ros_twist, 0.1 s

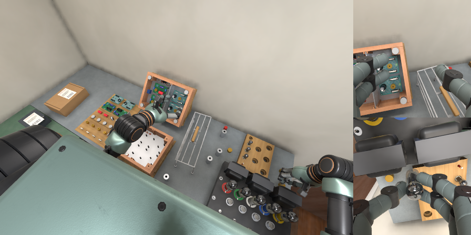R 433 -346 1007, 4 3 -100, 20 98 4, 9, tips 0 -13 144, 12 13 146, -12 12 146. L 467 217 1195, 91 -19 -37, -25 -96 -10, 59, tips 0 39 146, 12 -37 147, -12 -37 147. Base. Camera 111 28 1681, 51 25 -83, 43 -90 0

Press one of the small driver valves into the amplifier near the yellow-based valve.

right_twist: {linear: {x: -0.009, y: 0.004, z: 0.005}, angular: {x: 0.00, y: 0.00, z: 0.00}}
right_gripper: {position: 0.000}
right_thumb: {thumb_x: 0.000, thumb_y: 0.000, thumb_z: 0.000}
right_index: {index_x: 0.000, index_y: 0.000, index_z: 0.000}
right_middle: {middle_x: 0.000, middle_y: 0.000, middle_z: 0.000}
left_twist: {linear: {x: -0.011, y: 0.005, z: 0.003}, angular: {x: 0.01, y: -0.03, z: 0.00}}
left_gripper: {position: 0.059}
left_thumb: {thumb_x: 0.000, thumb_y: 0.000, thumb_z: 0.000}
left_index: {index_x: 0.000, index_y: 0.000, index_z: 0.000}
left_middle: {middle_x: 0.000, middle_y: 0.000, middle_z: 0.000}
cmd_vel: {linear: {x: -0.075, y: 0.016}, angular: {z: -0.23}}
